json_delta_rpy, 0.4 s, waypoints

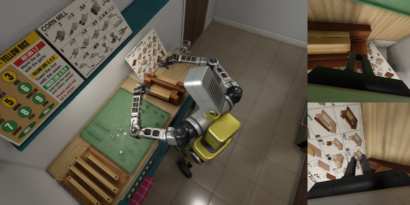R 702 -106 114, 64 30 -70, -64 -30 -71, 19. L 597 120 111, 47 -56 -68, 87 42 26, 18. Base. Camera -166 470 1279, 44 -23 -87, -59 -80 -9

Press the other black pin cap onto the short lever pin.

{"right": {"position": {"x": -22.7, "y": 46.2, "z": 0.6}, "grip": 0.00}, "left": {"position": {"x": 0.0, "y": 0.1, "z": 0.1}, "grip": 0.00}}
